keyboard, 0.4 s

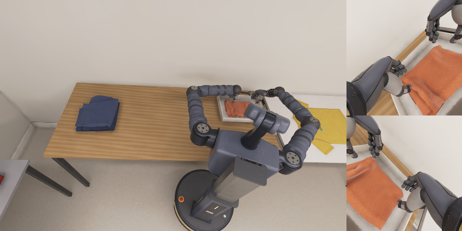R 741 1051 972, -10 99 -4, -32 1 95, 37, tips 15 21 124, 21 73 125, 4 73 125, -12 74 122, -28 76 109. L 563 1050 969, 11 99 -4, -29 -1 -96, 39, tips 15 -20 124, 21 -74 125, 4 -74 125, -13 -74 122, -27 -75 110. Base. Camera 1152, 5 80 60, 100 -7 0

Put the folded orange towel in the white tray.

R> d2 r5 s11 i1 x1 L> a4 r5 s11 i1
